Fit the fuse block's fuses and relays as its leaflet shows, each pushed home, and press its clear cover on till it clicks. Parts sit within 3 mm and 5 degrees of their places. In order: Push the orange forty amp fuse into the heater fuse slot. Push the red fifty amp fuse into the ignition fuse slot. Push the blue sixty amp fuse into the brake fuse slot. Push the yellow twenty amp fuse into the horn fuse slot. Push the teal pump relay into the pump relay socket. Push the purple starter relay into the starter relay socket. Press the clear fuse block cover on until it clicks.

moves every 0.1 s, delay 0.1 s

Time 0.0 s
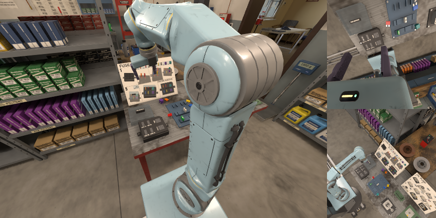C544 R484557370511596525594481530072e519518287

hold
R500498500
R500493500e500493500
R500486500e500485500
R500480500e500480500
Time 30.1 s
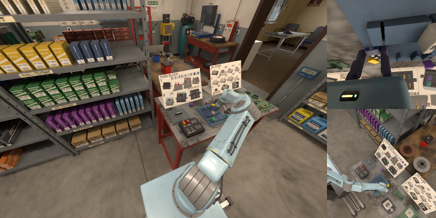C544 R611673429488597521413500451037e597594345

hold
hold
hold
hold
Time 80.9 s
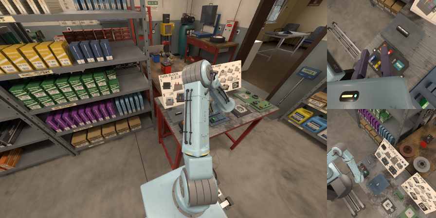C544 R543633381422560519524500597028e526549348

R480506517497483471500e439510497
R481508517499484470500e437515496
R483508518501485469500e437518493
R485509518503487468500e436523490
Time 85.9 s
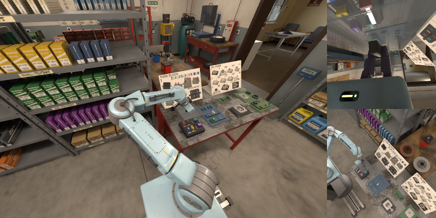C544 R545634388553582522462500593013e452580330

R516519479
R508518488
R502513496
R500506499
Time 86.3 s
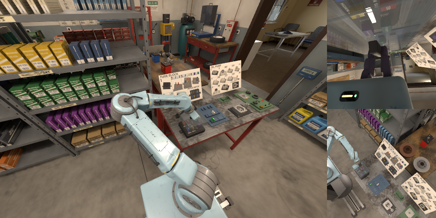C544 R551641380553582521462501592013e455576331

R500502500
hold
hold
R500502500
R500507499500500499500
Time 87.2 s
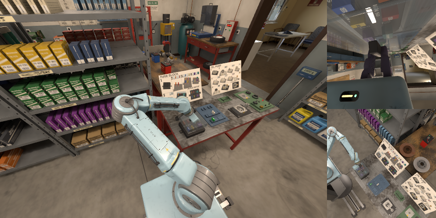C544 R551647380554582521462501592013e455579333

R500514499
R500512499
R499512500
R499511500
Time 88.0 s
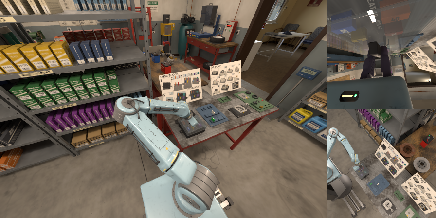C544 R551654380554581522462500593014e455584336

hold
hold
R498510501
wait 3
R499499501500500501500
R499498501
R499498501499499501500
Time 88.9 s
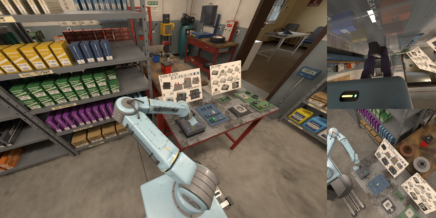C544 R551654379554581522462501593013e454583335

hold
hold
R498499502499500501518
R498500503
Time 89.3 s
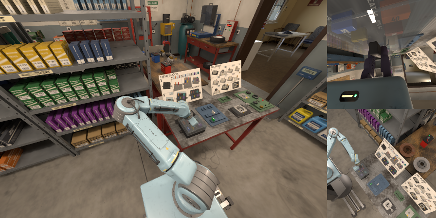C544 R551654379554581522462501592013e455583336

R497501504
R498500502500499500519
R498495500
R496489498500500500533
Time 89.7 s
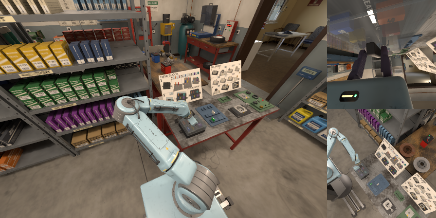C544 R550654381554582522461501592039e455583336

R493479497
R490470496
R488464495
R487461495e490487476
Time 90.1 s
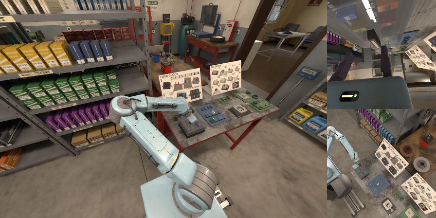C544 R547645379553582522461501592071e453578330

R488462495
R490468495
R493477497
R495487499
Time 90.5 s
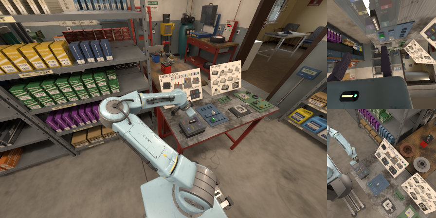C544 R542629377553582522461500592072e450572320

R498494500
hold
hold
hold
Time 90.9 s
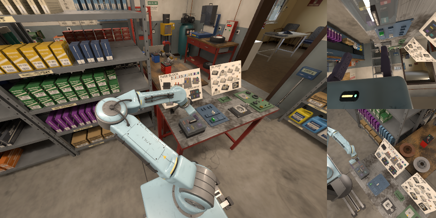C544 R541625377553582522461500592072e449571318

hold
hold
hold
hold
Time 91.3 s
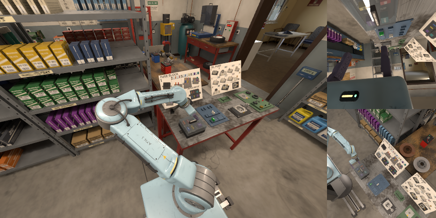C544 R541625377553582522461500592072e449571318

hold
hold
hold
hold
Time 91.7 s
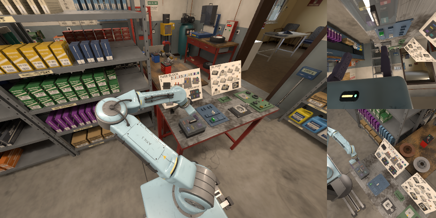C544 R541625377553582522461500592072e449571318

done
